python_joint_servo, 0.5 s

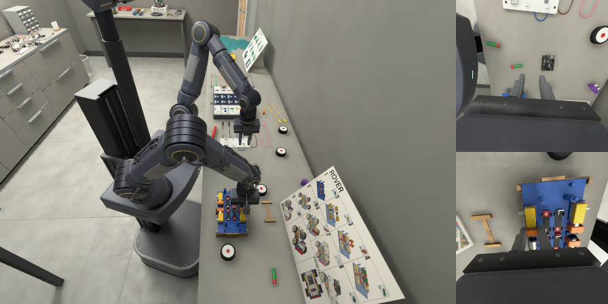R joints -20 45 -2 107 -29 39 -67, 428 -76 61, 0 0 -100, -94 -33 0, 24. L joints 6 12 20 119 -28 57 -41, 362 191 192, 0 0 -100, 94 33 0, 30. Torso joints 523. Base. Camera 467 -528 853, -17 68 -71, 96 29 4
right.servo_j([-0.346, 0.779, -0.035, 1.862, -0.501, 0.681, -1.170])
right.gripper.move(0.024)
left.servo_j([0.111, 0.211, 0.342, 2.076, -0.495, 1.003, -0.712])
left.gripper.move(0.030)
torso.move(0.523)
base.move(0.000, 0.000, 0.000)

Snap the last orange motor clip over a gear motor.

right.servo_j([-0.348, 0.773, -0.034, 1.863, -0.500, 0.685, -1.170])
right.gripper.move(0.039)
left.servo_j([0.119, 0.206, 0.337, 2.080, -0.494, 1.000, -0.721])
base.move(0.000, 0.000, -0.001)
